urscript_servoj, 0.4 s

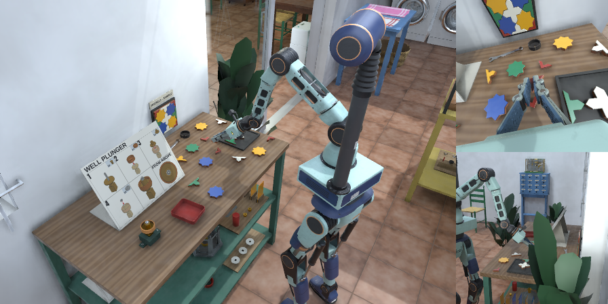R joints -17 49 -3 115 162 36 10, 636 198 75, 70 34 -63, 43 -90 -1, 9. Torso joints 442. Base. Camera -627 1073 1153, 63 -48 -61, -60 -80 0
servoj([-0.2947, 0.8559, -0.0599, 2.0073, 2.8243, 0.6315, 0.1803])
rq_move(238)
set_torso([0.442])
set_base([0.000, 0.000, 0.0000])

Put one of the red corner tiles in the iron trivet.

servoj([-0.2899, 0.9021, -0.1585, 1.9562, 2.8184, 0.6416, 0.2805])
rq_move(255)
